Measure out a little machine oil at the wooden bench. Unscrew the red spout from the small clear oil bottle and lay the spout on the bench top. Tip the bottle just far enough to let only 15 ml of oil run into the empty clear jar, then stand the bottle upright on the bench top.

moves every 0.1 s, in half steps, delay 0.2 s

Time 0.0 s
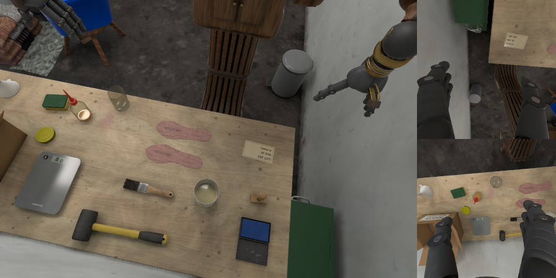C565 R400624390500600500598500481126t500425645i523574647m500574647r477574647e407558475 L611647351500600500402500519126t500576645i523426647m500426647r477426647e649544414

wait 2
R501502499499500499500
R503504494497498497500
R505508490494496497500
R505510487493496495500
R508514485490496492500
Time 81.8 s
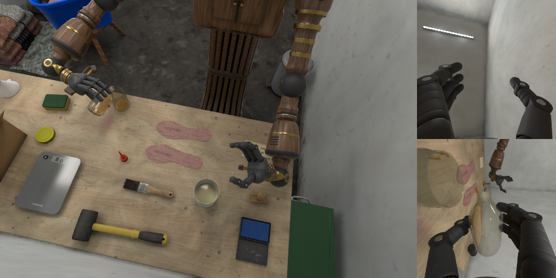C565 R413695379586517451519402501048t500466644i523526646m500531646r477531646e408662476 L533673310424435500484519403088t500554645i523448646m500449647r477448647e589677388

hold
hold
hold
hold
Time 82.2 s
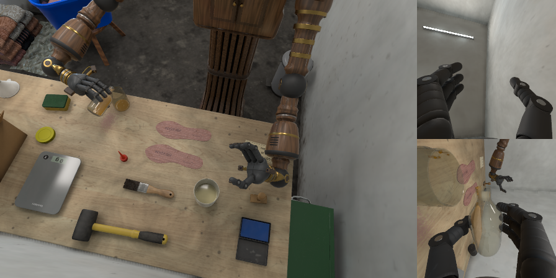C565 R412696379586517451519402501048t500466644i523526646m500531646r477531646e408662476 L533673310424436500484519403088t500554645i523448646m500449647r477448647e589678388

L500500500
hold
hold
hold
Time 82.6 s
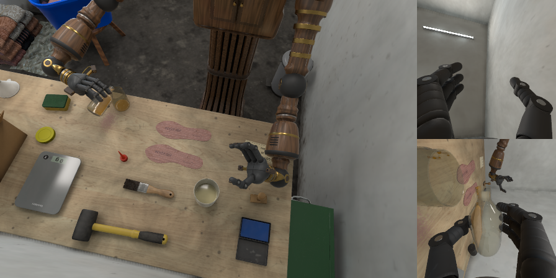C565 R412696379586517451519402501048t500466644i523526646m500531646r477531646e408662476 L533673310424436500484519403088t500554645i523448646m500449647r477448647e589677388

hold
R501498501 L501498501
hold
R502500496 L503500497
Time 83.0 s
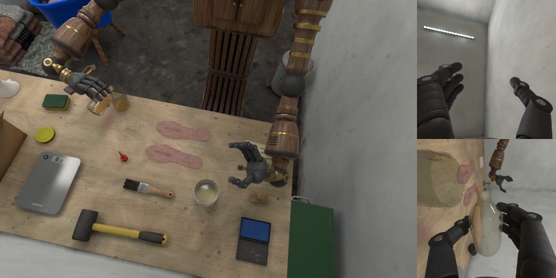C565 R412695380586516451519402501048t500466644i523526646m500531646r477531646e408662477 L532673310424435500483519403088t500554645i523448646m500449647r477448647e589677388

hold
hold
hold
hold
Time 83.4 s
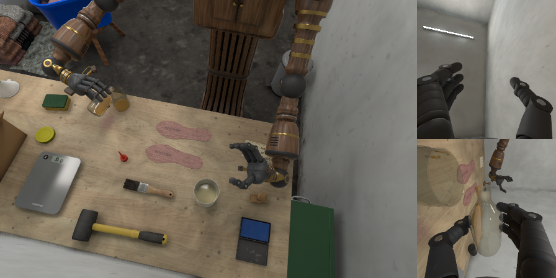C565 R412696379586517451519402501048t500466644i523526646m500531646r477531646e408663476 L533673310424436500484519403088t500554645i523448646m500449647r477448647e589677388

hold
hold
hold
hold
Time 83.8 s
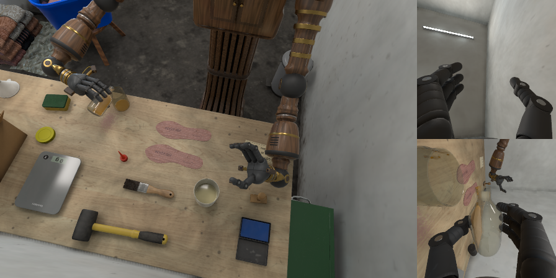C565 R412696379586517451519402501048t500466644i523526646m500531646r477531646e408663476 L533673310424436500484519403088t500554645i523448646m500449647r477448647e589677388

hold
L500498506
L498498504
L496500498
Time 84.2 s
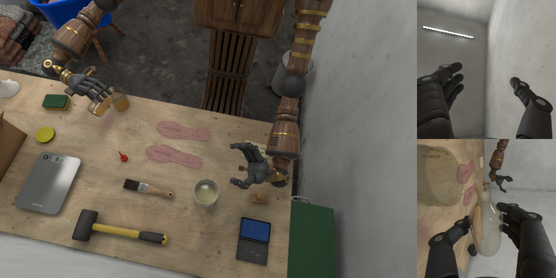C565 R413696379586517452519402501048t500466644i523526646m500531646r477531646e408663476 L533673310424435500484519403088t500554645i523448646m500449647r477448647e589677388

hold
hold
hold
hold
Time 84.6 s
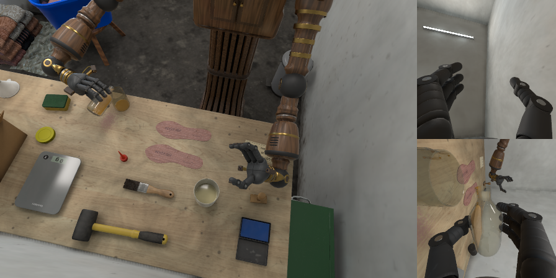C565 R412696379586517451519402501048t500466644i523526646m500531646r477531646e408662477 L532673310424435500484519403088t500554645i523448646m500449647r477448647e589677388

hold
hold
R503498500
L503498503
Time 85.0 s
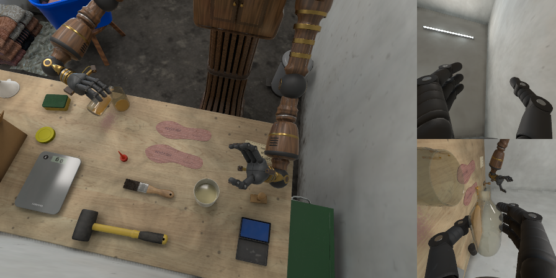C565 R412696379586517451519402501048t500466644i523526646m500531646r477531646e408662477 L532673310424435500483519403088t500554645i523448646m500449647r477448647e589677388

R501498499 L503500500
hold
R500500500
L501498501
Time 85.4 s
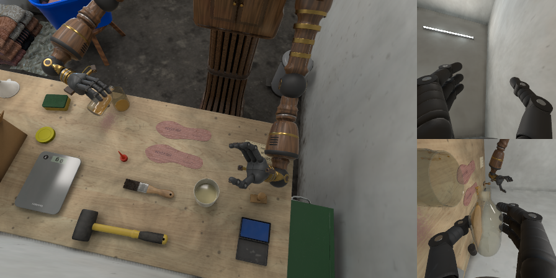C565 R412695379586517451519402501048t500466644i523526646m500531646r477531646e408663477 L532673310424436500484519403088t500554645i523448646m500449647r477448647e589677388

hold
hold
L499498501
hold
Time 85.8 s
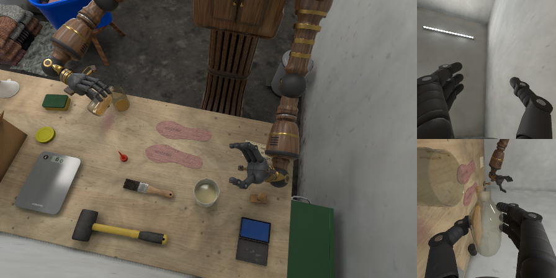C565 R412696379586517451519402501048t500466644i523526646m500531646r477531646e408663476 L533673310424436500484519403088t500554645i523448646m500449647r477448647e589677388

hold
L500500500
hold
hold
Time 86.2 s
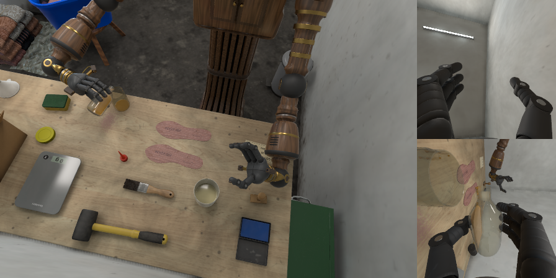C565 R412696379586517451519402501048t500466644i523526646m500531646r477531646e408662477 L532673310424436500484519403088t500554645i523448646m500449647r477448647e589678388

hold
hold
hold
R501498501
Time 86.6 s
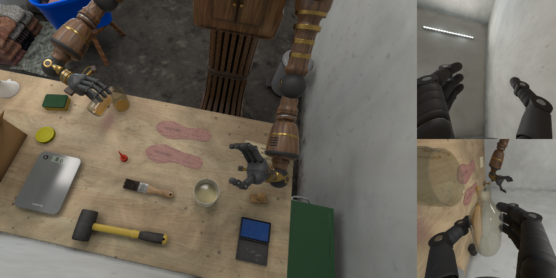C565 R412696379586517451519402501048t500466644i523526646m500531646r477531646e408662477 L533673310424436500484519403088t500554645i523448646m500449647r477448647e589677388

R500500500
R499500499 L499500499
hold
hold
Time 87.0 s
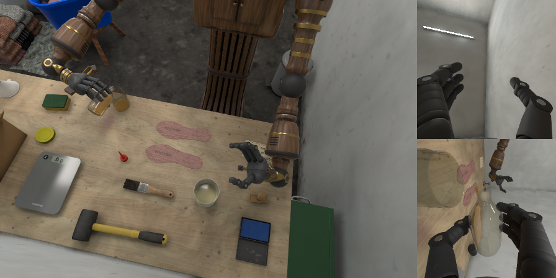C565 R413696379586517451519402501048t500466644i523526646m500531646r477531646e408662477 L532673310424435500484519403088t500554645i523448646m500449647r477448647e589677388

hold
hold
hold
hold
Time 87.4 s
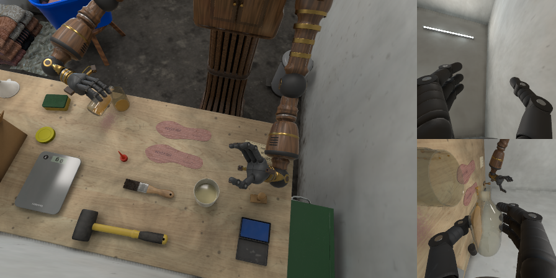C565 R412696379586517451519402501048t500466644i523526646m500531646r477531646e408662477 L532673310424435500483519403088t500554645i523448646m500449647r477448647e589677388

hold
R501498501 L503498503
hold
R503498500
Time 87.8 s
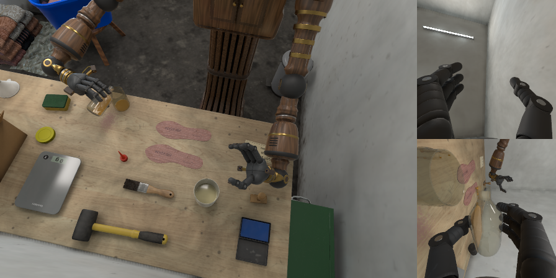C565 R412696379586517451519402501048t500466644i523526646m500531646r477531646e408662477 L532673310424436500483519403088t500554645i523448646m500449647r477448647e589677388

L501500499
R500500497 L501500499
hold
hold
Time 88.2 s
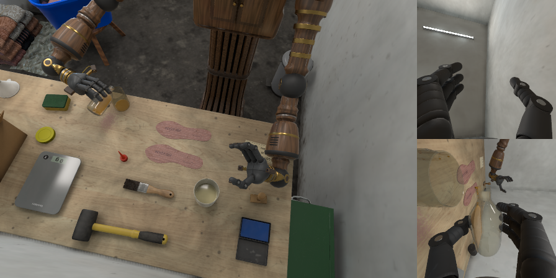C565 R412696379586517451519402501048t500466644i523526646m500531646r477531646e408662477 L532673310424436500484519403088t500554645i523448646m500449647r477448647e589677388

hold
hold
hold
hold
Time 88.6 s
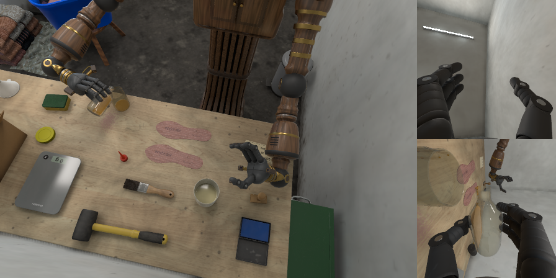C565 R412696379586517451519402501048t500466644i523526646m500531646r477531646e408663476 L533673310424436500484519403088t500554645i523448646m500449647r477448647e589677388

hold
hold
hold
hold
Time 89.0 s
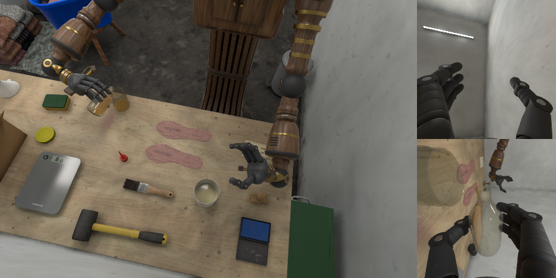C565 R412696379586517451519402501048t500466644i523526646m500531646r477531646e408663476 L533673310424436500484519403088t500554645i523448646m500449647r477448647e589677388

R501498504
R498498504
L497500500
hold
